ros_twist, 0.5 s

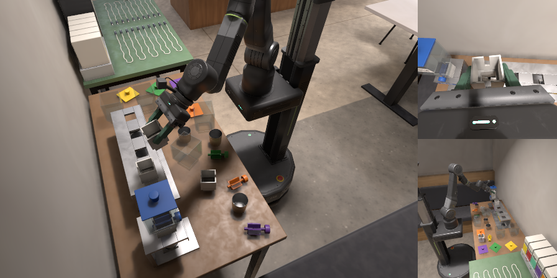R 611 296 326, 77 12 -63, 15 -99 1, 58. Base. Camera 652 853 912, -24 -61 -76, -92 39 -1

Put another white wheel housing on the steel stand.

twist: {linear: {x: 0.083, y: -0.156, z: -0.032}, angular: {x: 0.02, y: -0.29, z: -0.28}}
gripper: {position: 0.047}
cmd_vel: {linear: {x: 0.000, y: 0.000}, angular: {z: 0.000}}
